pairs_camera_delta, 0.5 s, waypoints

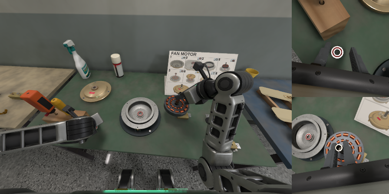R 153 -5 446, -35 15 92, 82 -43 38, 15. L -267 130 476, -37 19 91, 78 -48 41, 46. Base. Head 0 49. Camera 496, 0 -66 -75

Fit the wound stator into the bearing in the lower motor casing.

R: position x=-149 y=-9 z=-20 rotation rx=+0.3 ry=-12.1 rz=-13.0 grip=-15 | L: position x=+0 y=+1 z=+0 | base forward=+0 left=+0 turn_left=+0.0 | head pan=+0.0 tilt=-0.2
